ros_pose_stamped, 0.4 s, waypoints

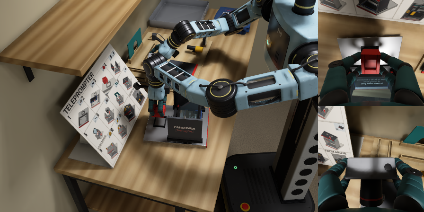R 555 -243 138, 65 -11 -75, -17 -99 0, 94, tips 19 -54 131, 19 56 132, -19 55 132, -19 -55 132. L 540 7 91, 0 0 -100, -23 -97 0, 33, tips 19 24 130, 19 -25 131, -19 -25 131, -19 24 131. Base. Camera 521 958 1024, 1 -72 -69, -100 3 -5
right_pose: {position: {x: 0.5553, y: -0.2431, z: 0.1376}, orientation: {x: 0.932, y: -0.078, z: 0.353, w: 0.031}}
right_gripper: {position: 0.0937}
right_thumb: {thumb_x: 0.0191, thumb_y: -0.0544, thumb_z: 0.1314}
right_index: {index_x: 0.0186, index_y: 0.0555, index_z: 0.1318}
right_middle: {middle_x: -0.0186, middle_y: 0.0553, middle_z: 0.1315}
right_ring: {ring_x: -0.0186, ring_y: -0.0548, ring_z: 0.1318}
left_pose: {position: {x: 0.5404, y: 0.0073, z: 0.0910}, orientation: {x: -0.993, y: 0.117, z: 0.001, w: 0.001}}
left_gripper: {position: 0.0328}
left_thumb: {thumb_x: 0.0186, thumb_y: 0.0238, thumb_z: 0.1300}
left_index: {index_x: 0.0186, index_y: -0.0252, index_z: 0.1310}
left_middle: {middle_x: -0.0186, middle_y: -0.0255, middle_z: 0.1309}
left_ring: {ring_x: -0.0186, ring_y: 0.0236, ring_z: 0.1308}
base: {forward: 0.0000, left: 0.0000, turn_left: 0.000}

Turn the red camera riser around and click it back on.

right_pose: {position: {x: 0.5550, y: -0.2430, z: 0.1386}, orientation: {x: 0.932, y: -0.078, z: 0.353, w: 0.031}}
right_gripper: {position: 0.0792}
right_thumb: {thumb_x: 0.0197, thumb_y: -0.0194, thumb_z: 0.1304}
right_index: {index_x: 0.0176, index_y: 0.0005, index_z: 0.1248}
right_middle: {middle_x: -0.0196, middle_y: 0.0003, middle_z: 0.1235}
right_ring: {ring_x: -0.0196, ring_y: 0.0002, ring_z: 0.1238}
left_pose: {position: {x: 0.5395, y: 0.0088, z: 0.0851}, orientation: {x: -0.934, y: 0.357, z: 0.001, w: 0.000}}
left_gripper: {position: 0.0182}
left_thumb: {thumb_x: 0.0186, thumb_y: -0.0053, thumb_z: 0.1166}
left_index: {index_x: 0.0186, index_y: 0.0194, index_z: 0.1044}
left_middle: {middle_x: -0.0186, middle_y: 0.0190, middle_z: 0.1050}
left_ring: {ring_x: -0.0186, ring_y: -0.0189, ring_z: 0.1045}
